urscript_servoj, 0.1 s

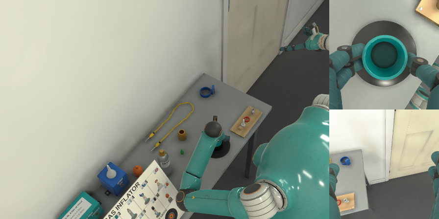R joints -12 62 88 142 -98 92 -62, 306 -492 394, 85 -19 -49, -20 -98 4, 126, tips 0 -75 146, 12 74 147, -12 74 147. L joints 66 28 -50 113 -130 89 -72, 423 -51 68, 19 -35 -92, -89 -46 -1, 53, tips 0 37 146, 12 -33 147, -12 -33 147. Torso joints 438. Base. Camera -132 773 1637, 44 -42 -80, -78 -61 -11
servoj([-0.2121, 1.0749, 1.5391, 2.4852, -1.7158, 1.6038, -1.0899]) # right
rq_move(0) # right
set_thumb([0.000, -0.075, 0.146]) # right
set_index([0.012, 0.074, 0.147]) # right
set_middle([-0.012, 0.074, 0.147]) # right
servoj([1.1525, 0.4853, -0.8727, 1.9740, -2.2687, 1.5555, -1.2596]) # left
rq_move(148) # left
set_thumb([0.000, 0.037, 0.146]) # left
set_index([0.012, -0.033, 0.147]) # left
set_middle([-0.012, -0.033, 0.147]) # left
set_torso([0.438])
set_base([0.000, 0.000, 0.0000])

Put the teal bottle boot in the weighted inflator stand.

servoj([1.1444, 0.4859, -0.8811, 1.9684, -2.2784, 1.5425, -1.2632]) # left
rq_move(178) # left
set_thumb([0.000, 0.027, 0.145]) # left
set_index([0.012, -0.025, 0.146]) # left
set_middle([-0.012, -0.025, 0.146]) # left
